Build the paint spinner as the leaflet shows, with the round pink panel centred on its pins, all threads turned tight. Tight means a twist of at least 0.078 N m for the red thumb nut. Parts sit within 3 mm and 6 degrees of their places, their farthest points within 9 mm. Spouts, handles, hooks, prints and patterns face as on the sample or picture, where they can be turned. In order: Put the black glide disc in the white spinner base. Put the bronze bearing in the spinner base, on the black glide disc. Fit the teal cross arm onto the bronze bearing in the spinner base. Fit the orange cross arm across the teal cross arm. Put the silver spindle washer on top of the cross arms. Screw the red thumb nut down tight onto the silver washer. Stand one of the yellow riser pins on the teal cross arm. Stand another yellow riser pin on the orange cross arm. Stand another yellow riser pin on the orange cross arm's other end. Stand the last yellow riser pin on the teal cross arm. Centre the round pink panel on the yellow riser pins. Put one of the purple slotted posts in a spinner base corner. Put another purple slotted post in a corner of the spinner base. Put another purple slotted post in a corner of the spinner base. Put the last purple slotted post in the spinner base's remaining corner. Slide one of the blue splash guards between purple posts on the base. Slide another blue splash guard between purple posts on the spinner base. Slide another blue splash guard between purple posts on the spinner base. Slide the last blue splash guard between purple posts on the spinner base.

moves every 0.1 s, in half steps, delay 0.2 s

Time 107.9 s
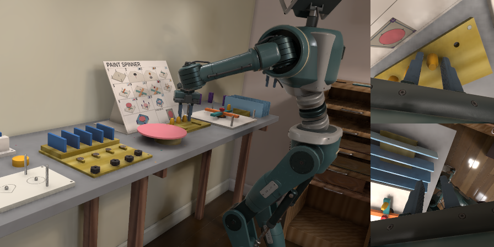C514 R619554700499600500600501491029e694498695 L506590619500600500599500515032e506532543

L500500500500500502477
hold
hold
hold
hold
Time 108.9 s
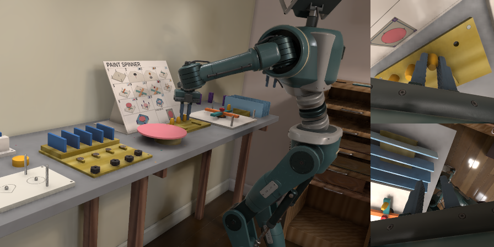C514 R619554700499600500600501491029e694498695 L507587619499600501599501517018e506531543

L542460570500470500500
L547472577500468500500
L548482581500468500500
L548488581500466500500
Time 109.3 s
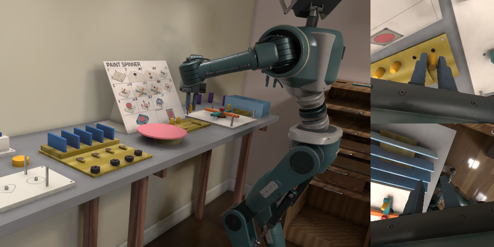C514 R619554700499600500600501491029e694498695 L515578633500600500593500537018e507529558

L548490581502466502500
L547492579502466502500
L549496581500466500500
L549498581500466500500
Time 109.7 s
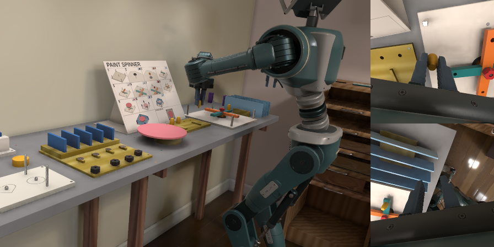C514 R619554700499600500600501491029e694498695 L526576651499600500580501559018e514529576

L547502579502468500500
L545508573502470500500
L530516553500478502500
L515522528500488502500
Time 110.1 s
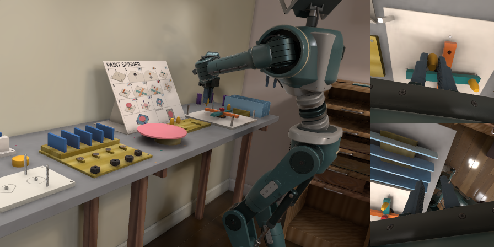C514 R619554700499600500600501491029e694498695 L536576668500600500563500577018e526528593

L505516511
L502506502502498500500
hold
hold
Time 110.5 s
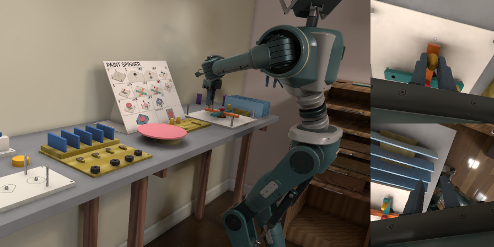C514 R619554700499600500600501491029e694498695 L539579672499600500559501581018e529528597

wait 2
L498506500500500498500
L498512498498500496500
L500514498495500494500
L500514500495500493500
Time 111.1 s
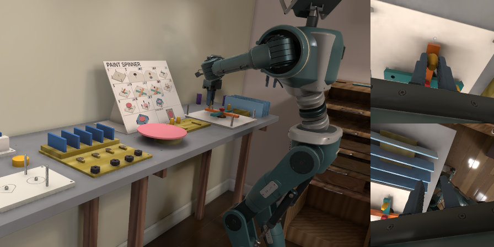C514 R619554700499600500600501491029e694498695 L538580672500600500558500581018e529528597

L500518500495500493500
L502526500495500494500
L502534500
L500538500
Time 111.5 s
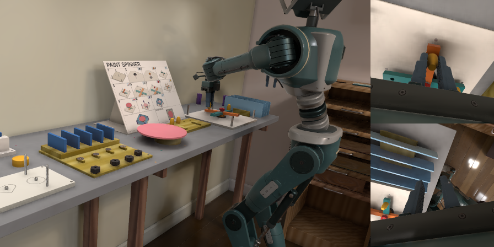C514 R619553700499600500600501491029e694498695 L538582672505600497558500581018e532528598

R498500502 L500532500
hold
hold
L500518498
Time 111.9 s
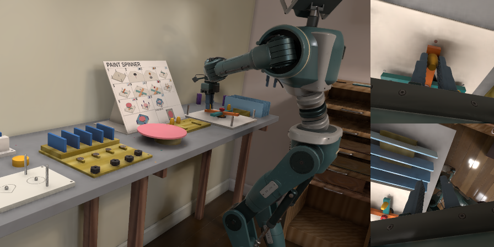C514 R619553699499600500600501491029e694498695 L538584672506600496559500581018e532529599

L500508498
L500502498502500504500
L500496498505500506500
L500496500505502507500
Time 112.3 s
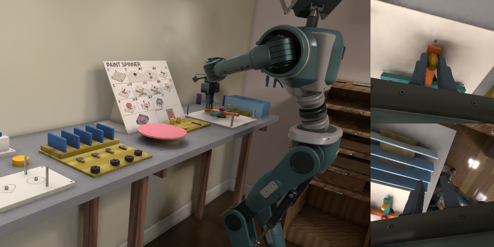C514 R619554700499600500600501491029e694499695 L539584672504600497559500581018e531529598

L502496500505502507500
L502496500
L500498500
hold
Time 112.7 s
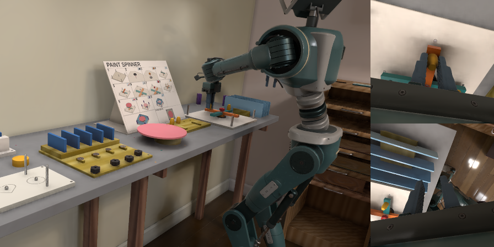C514 R619553700499600500600501491029e694498695 L539583672500600500559500580018e530530596

hold
L500500500500500500512
hold
hold
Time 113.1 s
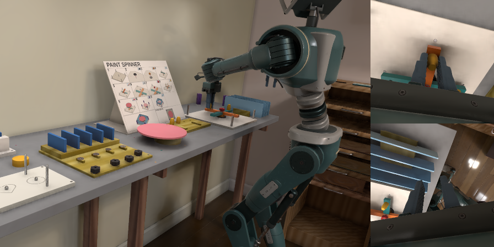C514 R619553700499600500600501491029e694498695 L539583672500600500559500580018e530529596

hold
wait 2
L500498500
L500484500
L498464500
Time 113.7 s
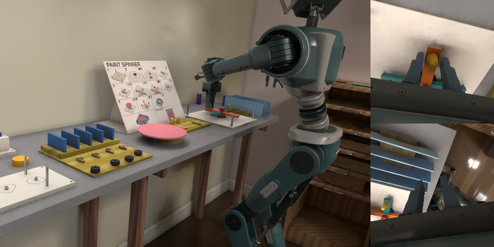C514 R619553700499600500600501491029e694498695 L539583672500600500559500580030e530529596

L495442493
L488432479
L470454451
L455486427
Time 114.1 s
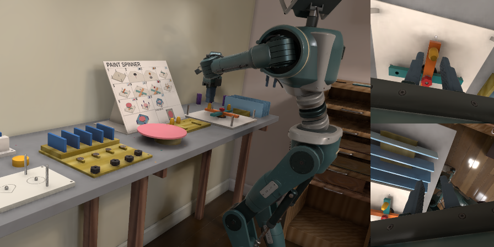C514 R619553700499600499600501491029e694498695 L537572670500600500559500580030e526525595

L448506413
L446510414
L448510413
L448512413e466516413
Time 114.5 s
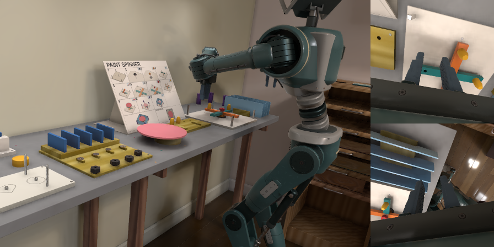C514 R619553700499600499600501491029e694498695 L526571652499600501559500580030e514527578

L448514415e474516414
L448516415
L446514416
L446514416
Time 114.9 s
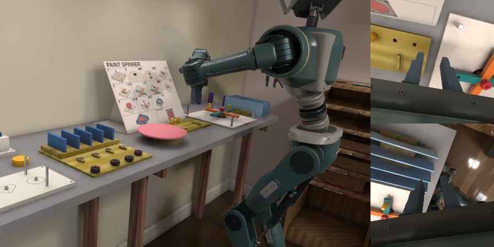C514 R619553700499600499600501491029e694498695 L515574634500600501559500580030e508530558

L448514415500498500500
L451516419
L461512438
L475508459
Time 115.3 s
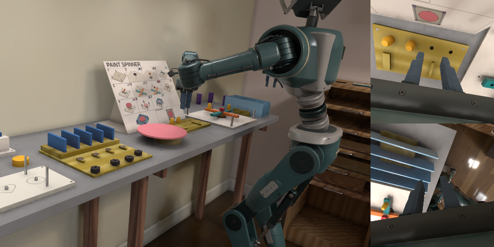C514 R619553700499600499600501491029e694498695 L503577615500600501559499581030e506530539

L490504479
hold
L498500500
hold
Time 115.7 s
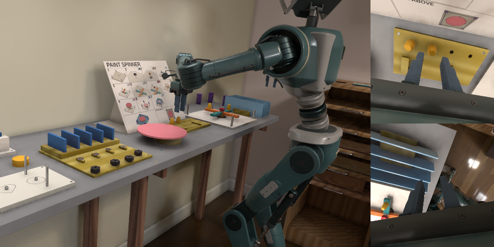C514 R619553700499600500600501491029e694498695 L500578609500600501559499581030e506529534

L500502500
L500516500
L500532500
L500544500
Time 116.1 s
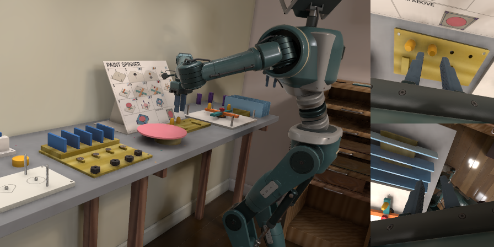C514 R619553700499600500600501491029e694498695 L500579610500600501559499581030e506530534

L500546500
L500538502
L500526500
L500512500
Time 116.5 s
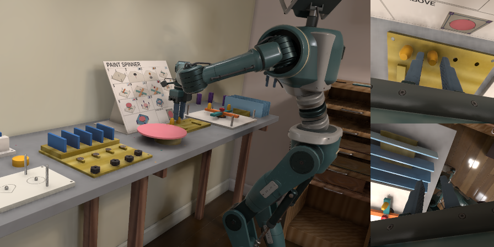C514 R619553700499600500600501491029e694498695 L500589610500600501559499581030e507533534

hold
hold
L500500500500500500479
hold
hold
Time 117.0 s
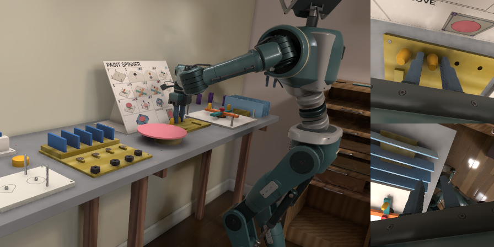C514 R619553700499600500600501491029e694498695 L500590610500600501559499581030e508534534

hold
hold
hold
L500482500
L506464503
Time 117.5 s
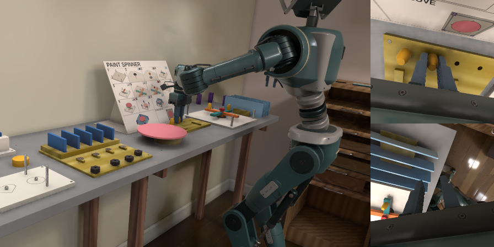C514 R619553700499600500600501491029e694498695 L500590610500600501559499581018e508534534

L533456520
L561456537
L578464549
L585474553
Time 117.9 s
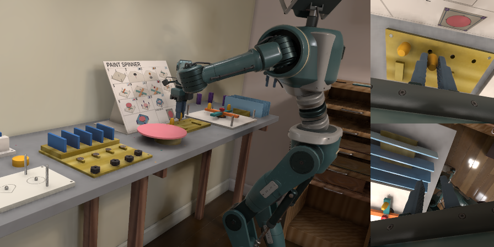C514 R619553700499600500600501491029e694498695 L504583613500600501559499581018e507532538

L587484553
L587488553
L589490552
L589490554e511490577
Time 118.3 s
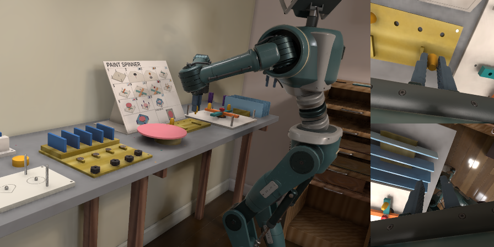C514 R619553700499600500600501491029e694498695 L523577624500600500559500581018e508534552

L589494554e513484579
L587496555e523492580
L587498553e527486579
L587500553e533484579
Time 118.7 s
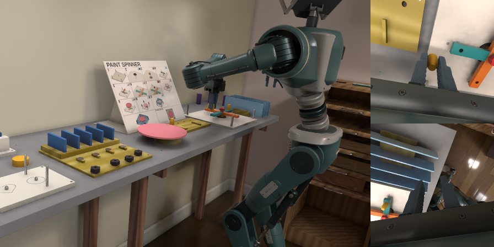C514 R619554700499600500600501491029e694499695 L543576635499600500559500581018e512533569

L587504553
L582508551
L558516536
L532522518
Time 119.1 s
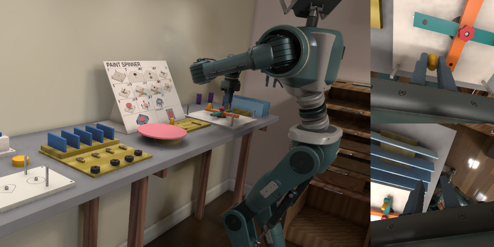C514 R619553700499600500600501491029e694498695 L562576647499600500559500581018e521531586

L513514507
L502504504
hold
hold
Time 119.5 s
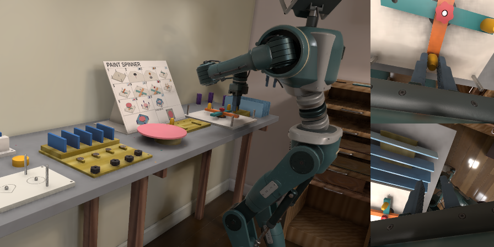C514 R619553700499600500600501491029e694498695 L568579651500600501559500581018e524533589

L500506498
L502512498
L502514500502500504500
L500514500505500507500
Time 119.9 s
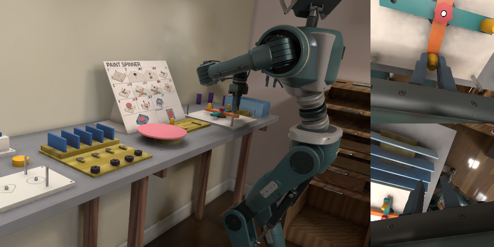C514 R619553700499600500600501491029e694498695 L568580651500600501559500581018e524533589

L500518500505500507500
L500526500503500506500
L498534500
L498536500
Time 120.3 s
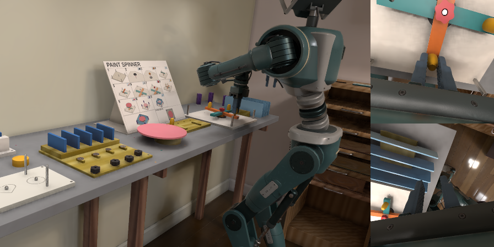C514 R619553700499600500600501491029e694498695 L568583651495600504559500581018e525534589

L498528498
hold
hold
hold
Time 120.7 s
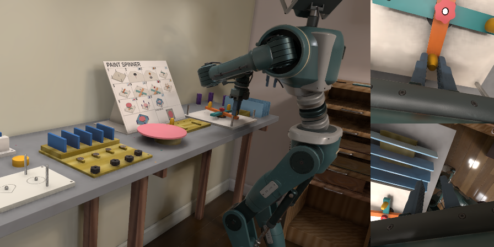C514 R619553699499600500600501491029e694498695 L569585651494600505559500581018e525535589

L498518498
L498510498
L498502498495502494500
L496496498495502493500
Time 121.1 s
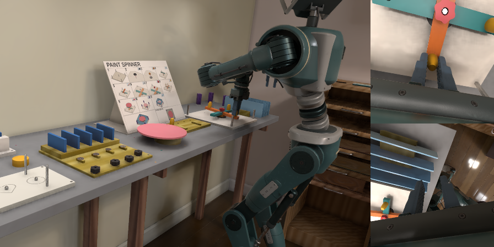C514 R619554700499600500600501491029e694498695 L569585651494600504559500581018e525534589

L496496498495502493500
L498496498493502493500
hold
hold
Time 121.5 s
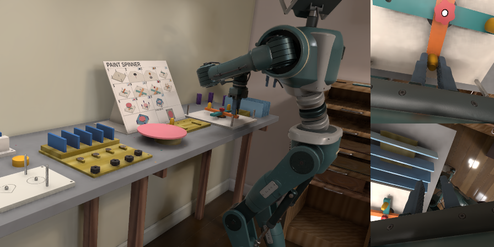C514 R619553700499600500600501491029e694499695 L568583651500600501560500580018e525534588

hold
L500500500500500500512
hold
hold
hold
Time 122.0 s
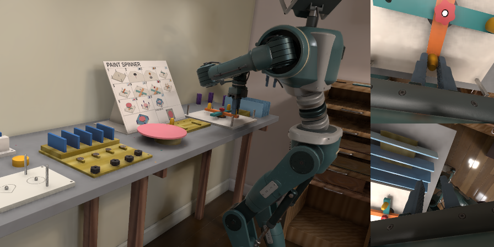C514 R619553700499600500600501491029e694498695 L568583650500600500560500580025e525534589

hold
hold
L500490500
L500472500
L494452497
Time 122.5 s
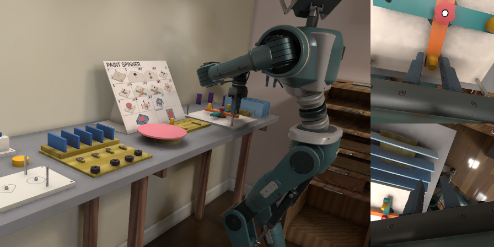C514 R619553700499600500600501491029e694498695 L568583650500600500560500580030e525534589

L483434488e475458495
L461442472e459450476
L434472455e449472445
L415498443e447490422
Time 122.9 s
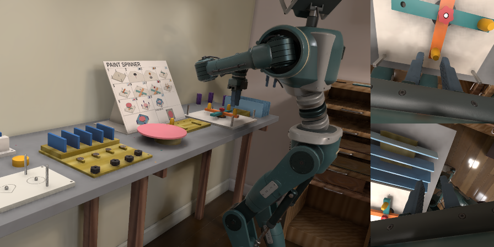C514 R619554700499600499600501491029e694498695 L562570646500600500560500580030e519526587

L411508440
L413508440500498500500
L413510440
L411510440
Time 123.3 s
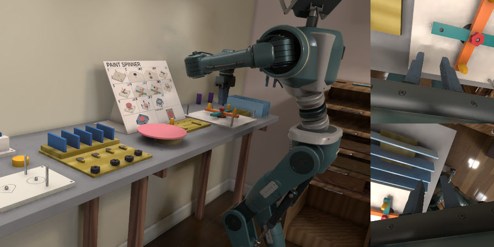C514 R619553700499600499600501491029e694499695 L545571635500600500560500580030e509524568

L413512440
L413512442
L413512442
L413512442
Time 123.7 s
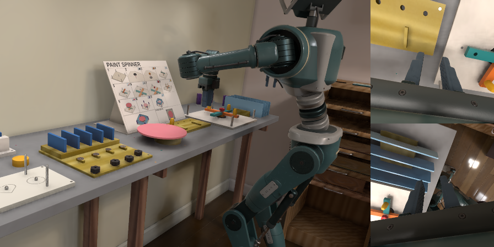C514 R619553700499600499600501491029e694499695 L525573622500600500560500580030e504523549

L413512440
L411514440
L413514442500498502500
L424512448
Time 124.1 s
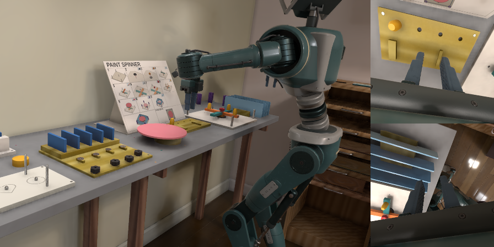C514 R619553700499600499600501491029e694499695 L506576609501600500560499580030e504521533

L443508462
L467504478
L487502491
hold
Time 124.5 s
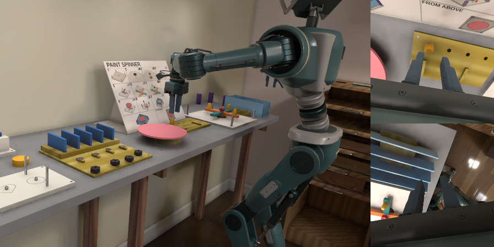C514 R619553700499600500600501491029e694499695 L493578600500600501559499581030e505520525

hold
L500516500
L500532500
L502544500
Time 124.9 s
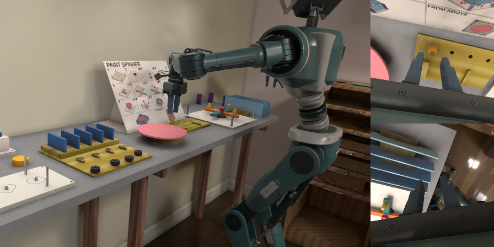C514 R619553700499600500600501491029e694499695 L493579600500600500559500581030e505521525

L502546500
L500538500
L500526500
L500512500
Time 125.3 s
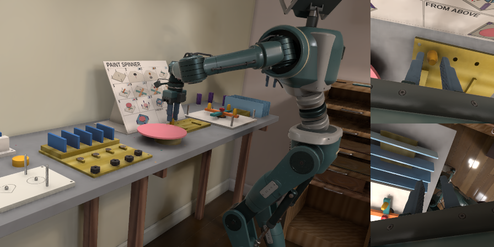C514 R619553700499600500600501491029e694499695 L493589600500600500559500581030e506524526

hold
L500500500
hold
L500500500500500500479
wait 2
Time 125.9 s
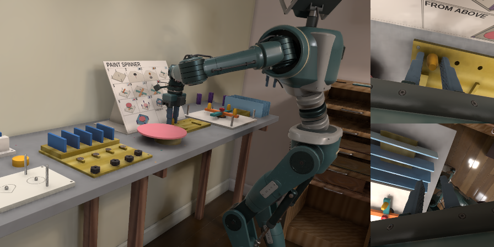C514 R619553700499600500600501491029e694499695 L493590600500600500559500581029e506525526

hold
hold
hold
L500482500
L505464506
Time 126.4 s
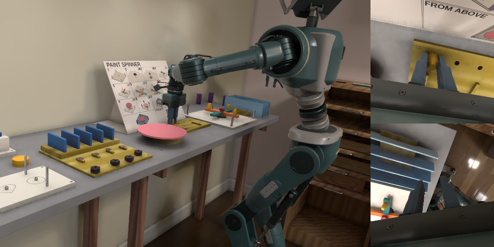C514 R619553700499600500600501491029e694499695 L493590600500600500559500581018e506525526

L527454525
L552454548
L566462563e488492558
L570474568
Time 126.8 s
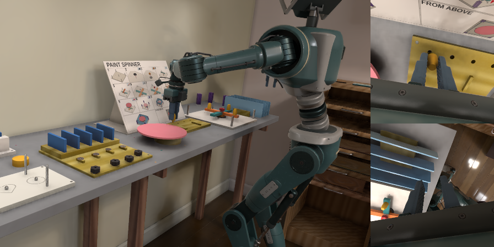C514 R619553700499600500600501491029e694499695 L497582604500600501559500581018e505523530

L574484568
L576488570
L574490570
L574492570
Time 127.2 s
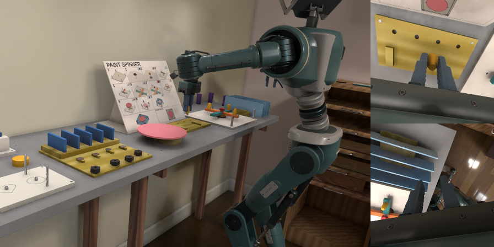C514 R619553700499600500600501491029e694499695 L513577618500600500559500581018e504523545

L574496570
L574498570
L574502570
L570508566
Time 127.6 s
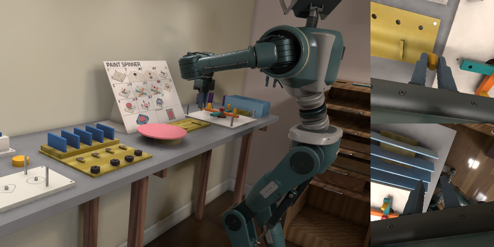C514 R619553700499600500600501491029e694499695 L529576634500600500559500581018e507525564

L550518547
L527522525
L511516509
hold
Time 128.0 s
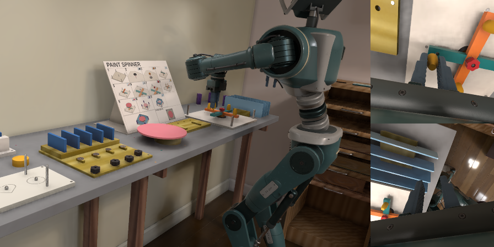C514 R619554700499600500600501491029e694499695 L542578646499600500559500581018e513528576

L500500500
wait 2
L498504500
L498510500500500498500
L498514500504500496500
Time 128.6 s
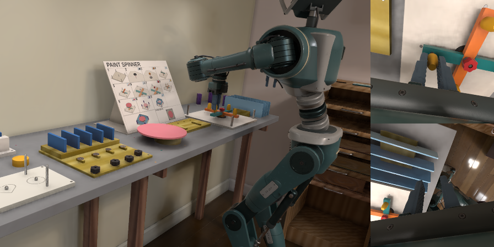C514 R619553700499600500600501491029e694499695 L543580646500600500559500581018e513528576

L500516500509500493500
L500518500
L500524500504500498500
L500534500502500498500
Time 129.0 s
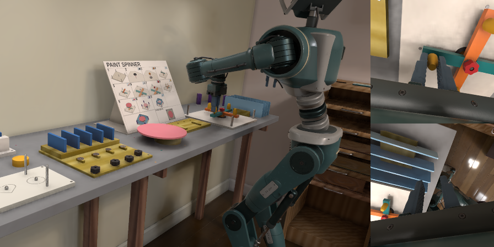C514 R619553700499600500600501491029e694499695 L543582646503600504559494581018e513530573

L502536500
L502528498
L502526498
hold
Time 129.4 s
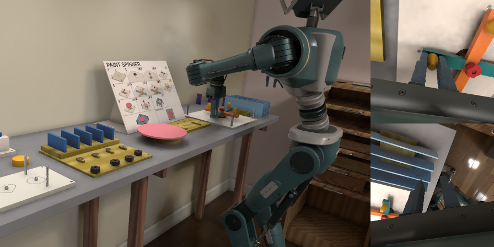C514 R619553699499600500600501491029e694499695 L543585646504600507559492581018e513532572

hold
L502516500
L502508500496500500500
L502502500494500503500
L502496500493500505500
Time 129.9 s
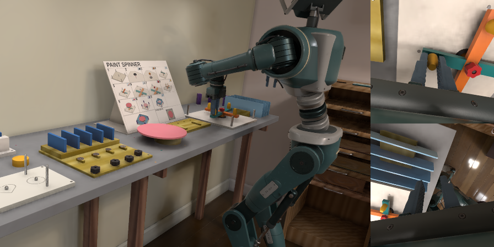C514 R619554700499600500600501491029e694499695 L543585646504600506559493581018e513531573

L502494500493500505500
L500494500493500505500
L500496500
hold
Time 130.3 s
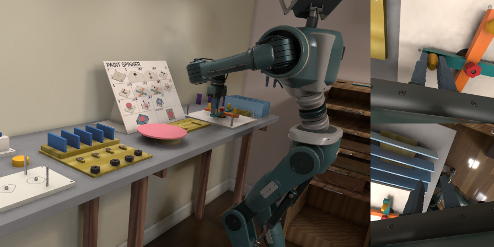C514 R619553700499600500600501491029e694499695 L543584646501600501559499581018e514530576

hold
hold
L500500500500500500512
hold
hold
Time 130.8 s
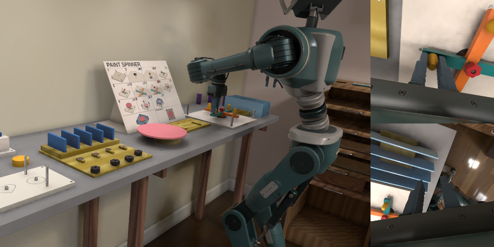C514 R619553700499600500600501491029e694499695 L543583646500600500559500581018e514530576

hold
hold
hold
L500490500
L500470500
